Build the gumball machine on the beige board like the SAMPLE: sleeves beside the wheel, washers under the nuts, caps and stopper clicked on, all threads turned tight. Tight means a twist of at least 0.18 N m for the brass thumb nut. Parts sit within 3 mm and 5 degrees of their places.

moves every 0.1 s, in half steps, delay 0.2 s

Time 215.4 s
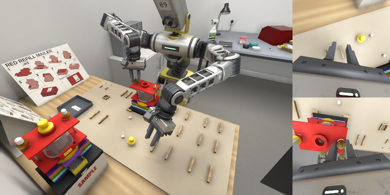C538 R479598409500600500404500529025e442536470 L496619329463591480451500587030e577563379

R501500498500622500500
R501500498500622500500e528466506
R501500498500622500500
R501500498500622500500
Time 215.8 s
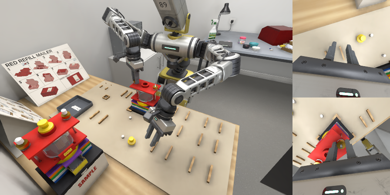C538 R479599409500600500463500593025e446530472 L496619329463591480451500587030e577563379

R501500498500622500500
R500500500500622500500
R500500500500614500500
R500500500500572500500
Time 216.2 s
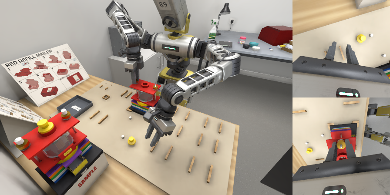C538 R479599409500600500549500587025e452523473 L496619329463591480451500587030e577563379

R501500498500528500500
hold
hold
R500500500500498500510
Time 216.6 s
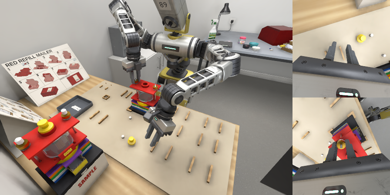C538 R479599409500600500582500558025e457519473 L496619329463591480451500587030e577563379

R500500500500498500508
hold
hold
R500500500500492500500
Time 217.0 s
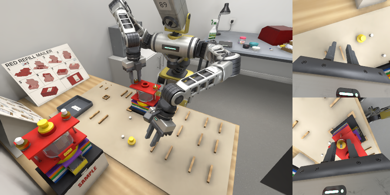C538 R479599409500600500581500558033e457519473 L496619329463591480451500587030e577563379

R500500500500450500500
R500500500500406500500
R498500499500384500500e471526496
R498500499500380500500
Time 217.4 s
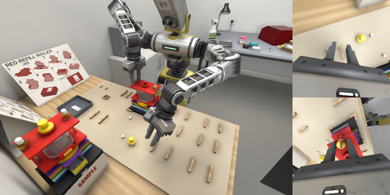C538 R479599409500600500565500576033e456520473 L496619329463591480451500587030e577563379

R500500500500378500500
R500500500500378500500
R500502500500378500500
R500502500500378500500
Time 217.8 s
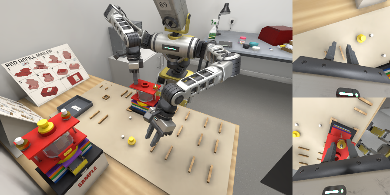C538 R479599409500600500482500598033e449527472 L496619329463591480451500587030e577563379

R500500500500378500500e481526496
R500500500500380500500
R502500501500380500500
R500500500500378500500
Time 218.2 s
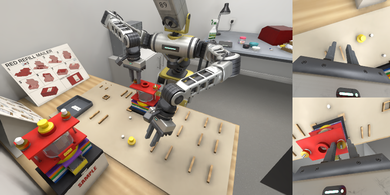C538 R479599409500600500412500547033e444533471 L496619329463591480451500587030e577563379

R500500500498378499500e486524495
R500500500498378499500
R500500500500378500500
R500502500500380500500
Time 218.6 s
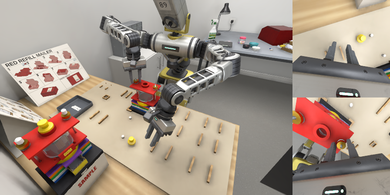C538 R479599409500600500408500461033e440539470 L496619329463591480451500587030e577563379

R500502500500380500500e494518495
R500500500500378500500
R503498500500378500500
R500500500500378500500
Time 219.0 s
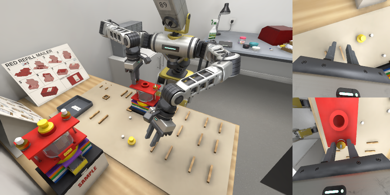C538 R479599409500600500473500404033e438544468 L496619329463591480451500587030e577563379

R500502500500378500500
R500502500500378500500e496516495
R500500500500378500500
R500498500500378500500
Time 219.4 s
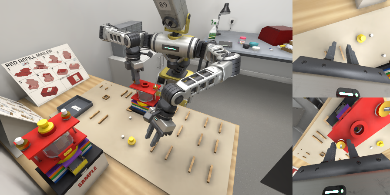C538 R479599409500600500558500419033e437550467 L496619329463591480451500587030e577563379

R500500500500380500500
R500500500500388500483e498514496
R500500500500428500500
R502500501500472500500
